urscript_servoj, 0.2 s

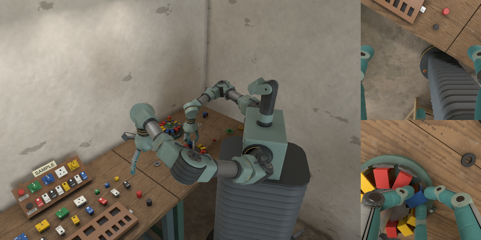R joints 84 60 -95 119 -128 97 -30, 422 -290 78, 2 1 -100, -49 -87 -2, 21, tips 0 -20 146, 13 7 146, -17 10 147. L joints 127 42 -105 89 -107 126 -58, 490 262 380, 0 0 -100, 50 -86 0, 142, tips 0 82 147, 71 -41 147, -71 -41 147. Torso joints 377. Base. Camera 145 1078 1159, 20 -81 -55, -97 -23 -2
servoj([1.4636, 1.0395, -1.6578, 2.0767, -2.2402, 1.6995, -0.5207]) # right
rq_move(218) # right
set_thumb([0.000, -0.020, 0.146]) # right
set_index([0.013, 0.007, 0.146]) # right
set_middle([-0.017, 0.010, 0.147]) # right
servoj([2.2186, 0.7301, -1.8287, 1.5473, -1.8750, 2.2003, -1.0182]) # left
rq_move(0) # left
set_thumb([0.000, 0.082, 0.147]) # left
set_index([0.071, -0.041, 0.147]) # left
set_middle([-0.071, -0.041, 0.147]) # left
set_torso([0.377])
set_base([0.000, 0.000, 0.0000])

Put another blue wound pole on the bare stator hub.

servoj([1.5009, 1.0596, -1.6488, 2.0853, -2.2173, 1.7343, -0.5399]) # right
rq_move(211) # right
set_thumb([0.000, -0.022, 0.146]) # right
set_index([0.017, 0.009, 0.146]) # right
set_middle([-0.019, 0.010, 0.147]) # right
servoj([2.2189, 0.7304, -1.8286, 1.5481, -1.8750, 2.2004, -1.0178]) # left
set_base([0.000, 0.000, -0.0005])
